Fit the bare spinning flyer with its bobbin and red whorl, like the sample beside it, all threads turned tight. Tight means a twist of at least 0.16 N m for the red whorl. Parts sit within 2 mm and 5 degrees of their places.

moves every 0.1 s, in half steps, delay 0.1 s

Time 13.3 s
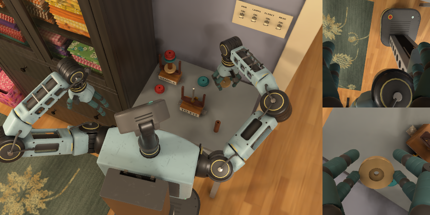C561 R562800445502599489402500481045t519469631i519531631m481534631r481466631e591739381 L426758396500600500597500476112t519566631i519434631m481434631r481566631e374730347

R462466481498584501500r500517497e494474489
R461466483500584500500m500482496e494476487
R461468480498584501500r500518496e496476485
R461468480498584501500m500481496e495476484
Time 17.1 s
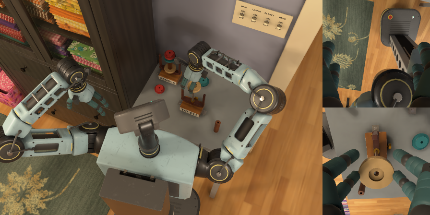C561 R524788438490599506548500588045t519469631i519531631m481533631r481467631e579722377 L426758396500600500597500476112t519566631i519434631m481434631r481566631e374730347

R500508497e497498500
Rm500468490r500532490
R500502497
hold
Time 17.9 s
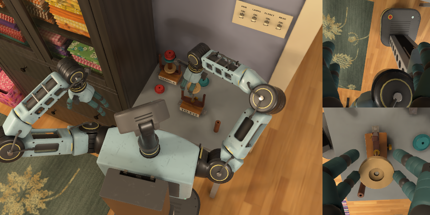C561 R524790438490599506548500588045t519469631i519531631m481533631r481467631e579722377 L426758396500600500597500476112t519566631i519434631m481434631r481566631e374730347

R500518497r500534489
R502530496503500508500
R505534496508500517500m500465489
R506534495514500527500
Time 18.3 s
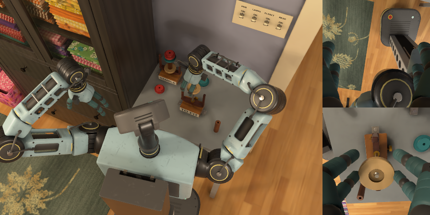C561 R524793438488599507548500588045t519469631i519531631m481533631r481467631e579722378 L426758396500600500597500476112t519566631i519434631m481434631r481566631e374730347

R508526494519500534500m500464488r500534488
R508518494523500538500r500535488e569538456
R507514492521500540500m500464488e567544452 L502498496
R507514492521500540500m500463487e567556452
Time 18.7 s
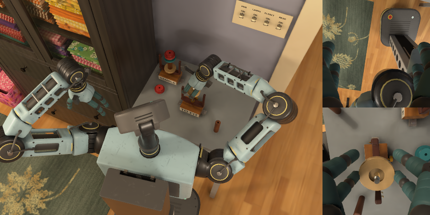C561 R524798437468593517548500588045t519469631i519531631m481533631r481467631e590728373 L426758396500600500597500476112t519566631i519434631m481434631r481566631e374730347

R507516492521500540500e568574454
R509518493521500540500r500535488e564582452
R507520492521500540500m500462487
R507520492521500540500m500462486r500536487
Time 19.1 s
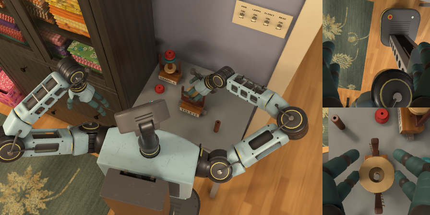C561 R525800437448580528548500588045t519469631i519531631m481533631r481468631e601739365 L426758396500600500597500476112t519566631i519434631m481434631r481566631e374730347

R507518492521500540500
R507520492521500540500m500461486
R507522492521500540500r500536487
R507524492521500540500m500460485
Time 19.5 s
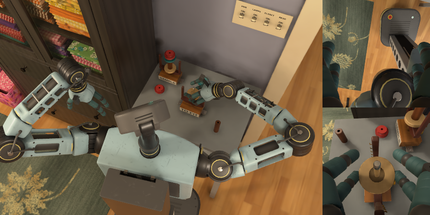C561 R526803436430561537547500588045t519469631i519531631m481533631r481468631e608753356 L426758396500600500597500476112t519566631i519434631m481434631r481566631e374730347

R507526492521500540500
R507536492518500532500r500537487
R505550493512500521500
R502554496506500511500m500459485r500537486
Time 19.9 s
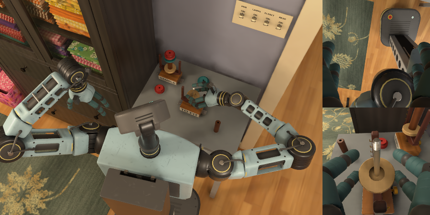C561 R527807436420541543547500588045t519469631i519531631m481533631r481468631e611765350 L426757396500600500597500476112t519566631i519434631m481434631r481566631e374730347

R500544497
R500530497t500490500i500510500m500468490r500528491
Rm500469490r500527492
Rm500470491r500525493
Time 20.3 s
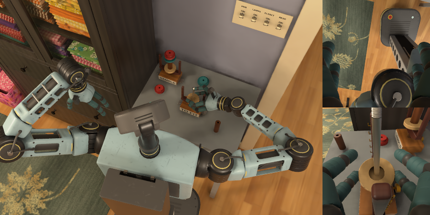C561 R527814436418537544548500588055t519464631i519535631m481533631r481468631e611770350 L426758396500600500597500476112t519566631i519434631m481434631r481566631e374730347

Rm500472492r500524493
Rm500473492r500523494
Rm500474493r500521494
Rm500476493r500520495
Rm500477494r500518495
Rm500478494r500517496
Rm500480495r500516496
Rm500481495r500515497
Rm500483496r500513497
Rm500484496r500512498
R499500496m500486497r500511498
Rm500487497r500509499
Rm500488498r500508499
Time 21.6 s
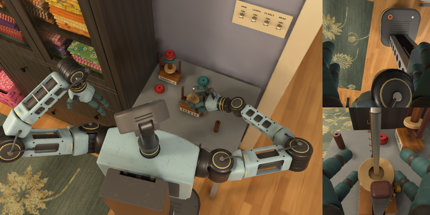C561 R527815436419537544548500588064t519459631i519540631m481534631r481466631e611770350 L426758396500600500597500476112t519566631i519434631m481434631r481566631e374730347

Rm500489498r500506499
Rm500491498r500505499
Rm500492499r500504500
Rm500493499r500503500
Rm500495499r500501500
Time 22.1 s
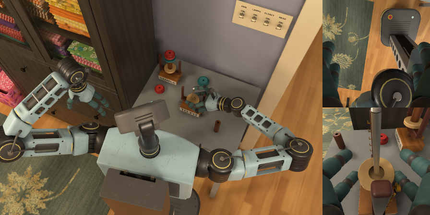C561 R527815436419537544548500588064t519459631i519540631m481534631r481466631e611770350 L426758396500600500597500476112t519566631i519434631m481434631r481566631e374730347

Rm500496500r500501500
Rm500497500r500499500
Rm500498500r500498500
Rm500499500r500497500
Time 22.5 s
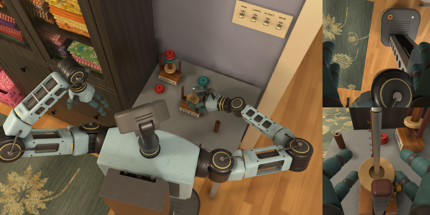C561 R527815436418537544548500588064t519459631i519540631m481535631r481465631e611770350 L426758396500600500597500476112t519566631i519434631m481434631r481566631e374730347

Rm500501500r500496500
Rr500496500
Rm500502500r500496500
Rm500502500
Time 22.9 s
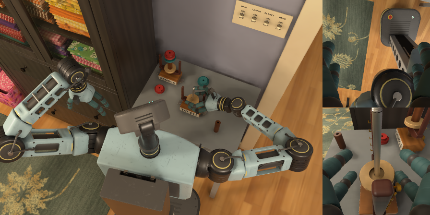C561 R527815435418537544547500588064t519459631i519540631m481536631r481461631e611770350 L426758396500600500597500476112t519566631i519434631m481434631r481566631e374730347

Rm500503500
Rm500503500
Rm500503500
hold
R499482498e501504492
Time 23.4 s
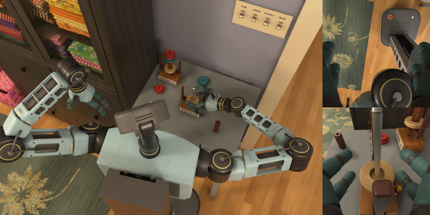C561 R527815435418537544547500588064t519459631i519540631m481540631r481459631e611770350 L426758396500600500597500476112t519566631i519434631m481434631r481566631e374730347

R499454498e502500486
R500424497e504486482
R502402499
R502390496t500512500i500488500m500488500r500512500
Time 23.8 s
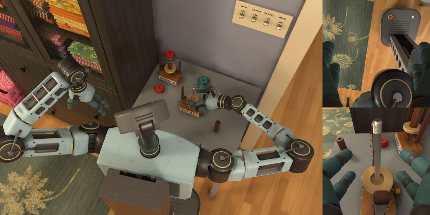C561 R527808435418538544547500588065t519459631i519540631m481540631r481459631e611770348 L426758396500600500597500476112t519566631i519434631m481434631r481566631e374730347

R506382488499498498500
R516396472496488488500t500504500i500497500m500497500r500504500
R531428452486470470500t500504499i500493499m500492499r500507499
R546466436481456454500t500503500i500496500m500496500r500504500
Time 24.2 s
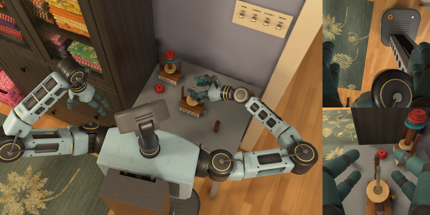C561 R529789434419540542546500589046t519469631i519532631m481532631r481468631e612765344 L426758396500600500597500476112t519566631i519434631m481434631r481566631e374730347

R556500428480448442500t500504499i500494499m500495499r500505499
R557528424485444438500t500501500i500499500m500500501r500500501
R556548423489442435500r500501500e496476518
R553562422494442434500e497482515
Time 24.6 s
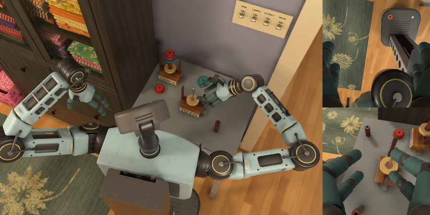C561 R536786423425563519524499597039t519472631i519527631m481528631r481472631e612761345 L426758396500600500597500476112t519566631i519434631m481434631r481566631e374730347

R549574426498444433500
R540582435501452443500
R528582452502466460500
R519566470501480479500m500499499
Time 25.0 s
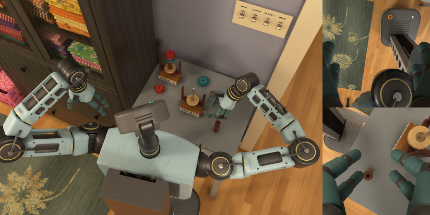C561 R547800409456590495488499599039t519472631i519528631m481529632r481472631e611759347 L426758396500600500597500476112t519566631i519434631m481434631r481566631e374730347

hold
R502514493
R499504496500498497500
hold
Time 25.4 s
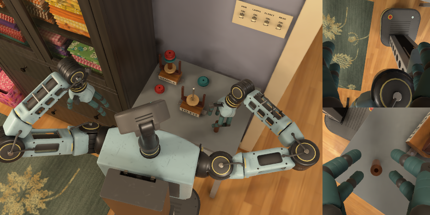C561 R550808405465593493479500598039t519472631i519528631m481528631r481472631e611761346 L426757396500600500597500476112t519566631i519434631m481434631r481566631e374730347

R499500498
hold
R499506498t500505500i500495500m500496500r500504500
R499522498
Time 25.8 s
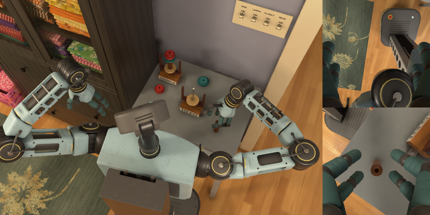C561 R550809405466594493478500598039t519472631i519528631m481528631r481472631e611761346 L426758396500600500597500476112t519566631i519434631m481434631r481566631e374730347

R499534498t500501500i500499500m500499500r500501500
R499542498t500504499i500494499m500493499r500507499
R499538498t500501500i500499500m500498500r500502500
R499532498t500503499i500496499m500496499r500504499
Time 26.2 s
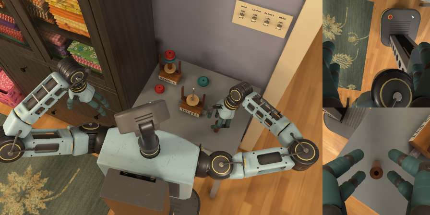C561 R550812405466594492478500598032t519475631i519524631m481525631r481475631e611762346 L426758396500600500597500476112t519566631i519434631m481434631r481566631e374730347

R499520498t500500501i500501501m500501501r500499501
hold
hold
hold
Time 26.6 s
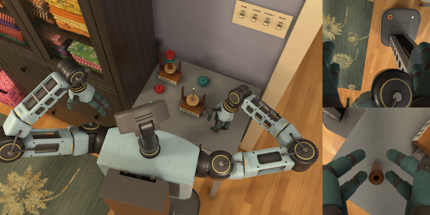C561 R549818405466594492478500598028t519477631i519522631m481522631r481477631e612763346 L426758396500600500597500476112t519566631i519434631m481434631r481566631e374730347

Rt500506500i500494500m500495500r500505500
hold
Rt500506500i500494500m500495500r500506500
Rt500504500i500495500m500495500r500506500
Rt500502499i500496499m500496499r500504499
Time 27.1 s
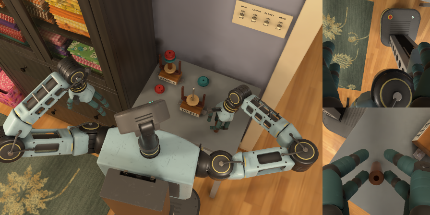C561 R549818405466594493478500598018t519483631i519518631m481519631r481481631e612763346 L426758396500600500597500476112t519566631i519434631m481434631r481566631e374730347

Rt500504498i500493497m500492497r500508497
Rt500504498i500494497
Rm500492497r500508497
hold
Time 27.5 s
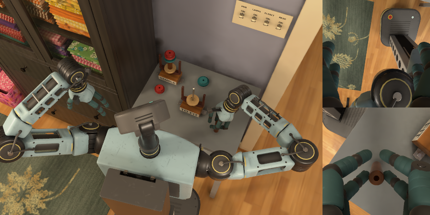C561 R549818405466594493478500598007t519488630i519511629m481518631r481482631e612763346 L426758396500600500597500476112t519566631i519434631m481434631r481566631e374730347

hold
R499488498
R499472498
R498444501
R498420504
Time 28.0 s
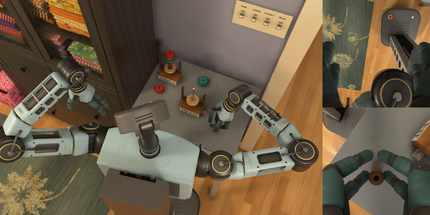C561 R549816405466594493478500598004t519489629i519510628m481518631r481482631e612763346 L426758396500600500597500476112t519566631i519434631m481434631r481566631e374730347

R494396512500496500500e493464523
R489382521500492500500
R483376536500480500500
R477380549498470501500
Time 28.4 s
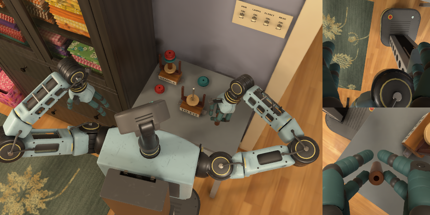C561 R549800407466594492477499597004t519489629i519509628m481518631r481482631e611758349 L426757396500600500597500476112t519566631i519434631m481434631r481566631e374730347

R470388565498456501500
R464396577500448500500e441440615
R457410590500440500500e421442623
R454424600502434499500e402450628
